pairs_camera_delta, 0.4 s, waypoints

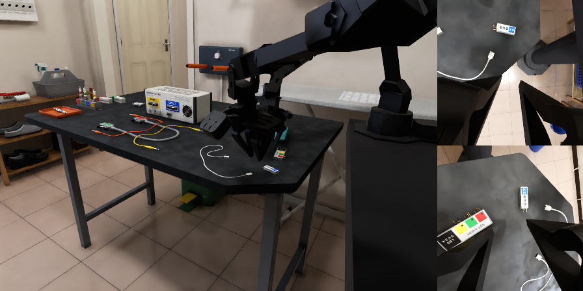R 145 -4 781, -12 99 3, -55 -4 -83, 48. L 83 22 625, 18 84 51, 63 30 -72, 26. Camera 339, 2 -93 -38

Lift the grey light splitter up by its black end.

R: position x=+32 y=-15 z=+37 rotation rx=-8.2 ry=+40.5 rz=+2.0 grip=-1 | L: position x=-4 y=-3 z=+51 rotation rx=+0.3 ry=+5.0 rz=+2.2 grip=+1
